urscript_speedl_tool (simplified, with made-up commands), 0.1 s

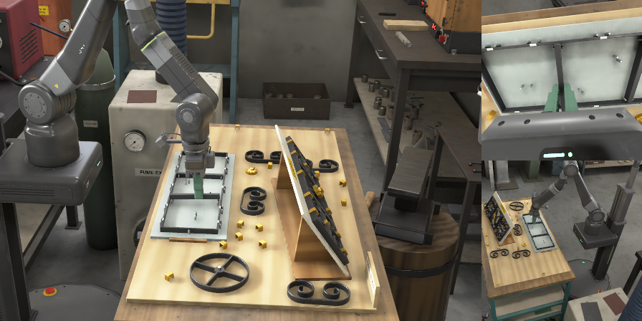R -87 805 1441, 5 100 0, 4 0 100, 9. Base. Camera 858, 1 44 90, 100 -3 0

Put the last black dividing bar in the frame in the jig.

speedl(in_tool([-0.001, -0.001, 0.026, -0.01, 0.13, 0.00]), a=5)
rq_move(255)
set_base([0.000, 0.000, 0.00])
